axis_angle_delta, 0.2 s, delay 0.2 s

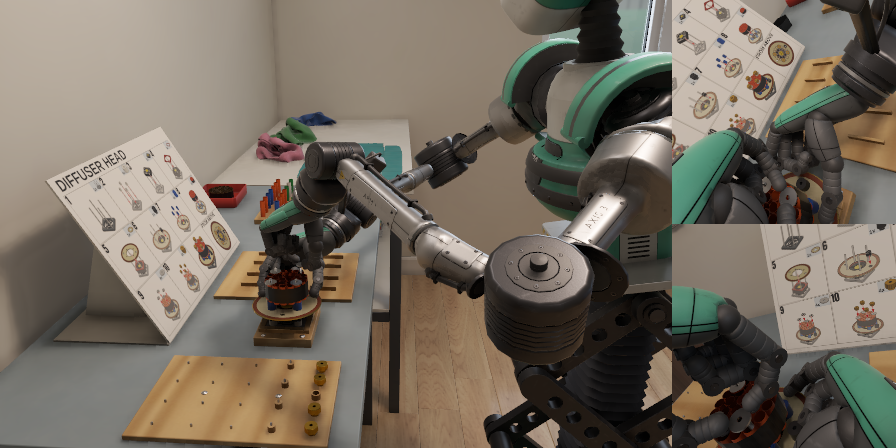R 526 92 879, 2 86 -50, 100 -2 2, 46, tips 18 5 124, 15 89 126, 6 44 74, -10 40 66, -21 39 59. L 505 100 920, 0 -1 -100, -75 66 0, 5, tips 17 -32 106, 19 -60 108, 7 -45 64, -10 -42 58, -22 -41 52. Base. Camera 375 927 1296, 8 -94 -34, -100 -8 -2

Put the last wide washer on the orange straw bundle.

right position: 0.0 -0.1 -0.5; rotation: -0.53 0.84 -0.11 0.7; gripper: 4.7; thumb: -0.2 -0.1 0.0; index: -0.2 -0.1 -0.1; middle: 0.0 0.0 0.0; ring: 0.0 0.0 0.0; little: 0.0 0.0 0.0
left position: 0.1 -0.1 -1.0; rotation: 0.29 0.95 0.09 0.1; gripper: 0.0; thumb: 0.1 -0.3 -0.2; index: 0.1 0.4 -0.2; middle: 0.0 0.0 0.0; ring: 0.0 0.0 0.0; little: 0.1 0.1 0.1
base: 0.0 0.0 0.0
